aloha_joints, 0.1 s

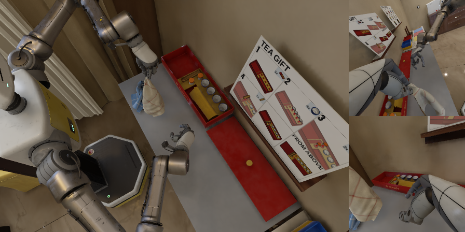R joints 28 83 -49 130 68 -20 62, 528 -233 182, -12 70 -71, 99 17 0, 24, tips 14 22 134, 16 79 135, 7 47 80, -11 44 71. L joints 88 56 -66 126 92 -55 29, 519 -7 363, -12 -7 -99, -41 91 -2, 0, tips 17 -42 135, 19 -57 136, 7 -48 67, -11 -46 60. Torso joints 758. Base. Camera 402 -562 1169, 14 37 -92, 88 -48 -6
[1.533, 0.980, -1.148, 2.203, 1.612, -0.955, 0.510, 0.00, 0.017, -0.042, 0.135, 0.019, -0.057, 0.136, 0.007, -0.048, 0.067, -0.011, -0.046, 0.060, 0.483, 1.447, -0.864, 2.267, 1.193, -0.349, 1.087, 0.23, 0.014, 0.022, 0.134, 0.016, 0.079, 0.135, 0.007, 0.047, 0.080, -0.011, 0.044, 0.071, 0.758, 0.000, 0.000, 0.000]

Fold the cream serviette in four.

[1.534, 0.958, -1.121, 2.152, 1.749, -0.993, 0.311, 0.00, 0.020, -0.065, 0.126, 0.022, -0.034, 0.126, 0.007, -0.048, 0.067, -0.011, -0.046, 0.060, 0.483, 1.447, -0.864, 2.267, 1.193, -0.349, 1.087, 0.23, 0.014, 0.022, 0.134, 0.016, 0.078, 0.135, 0.007, 0.047, 0.080, -0.011, 0.044, 0.071, 0.758, 0.000, 0.000, 0.000]
